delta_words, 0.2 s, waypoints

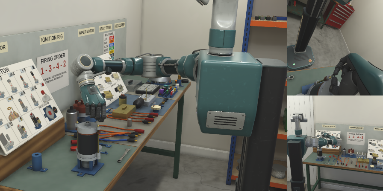R -154 457 1183, 0 100 0, 54 0 -84, 0, tips 18 35 106, 19 55 108, 7 44 63, -10 43 56, -22 42 51. Base. Camera 656, 1 28 96, 100 -4 0

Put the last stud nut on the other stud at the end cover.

R down 11 near 4 ccw 4 open 1t500504499i501495497m500500500r500500500l501499501 B500500500
